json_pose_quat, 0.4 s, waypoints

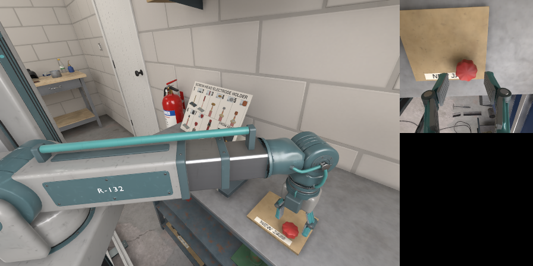R 624 18 867, 0 0 -100, 64 -77 0, 58. Base. Camera 404 -276 1336, -1 87 -50, 100 -4 -9
{"arm": {"position": [0.624, 0.018, 0.867], "rotation": [0.000, -0.940, -0.342, 0.000], "gripper": 0.058}, "base": [0.000, 0.000, 0.000]}

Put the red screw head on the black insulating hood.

{"arm": {"position": [0.624, 0.018, 0.831]}}
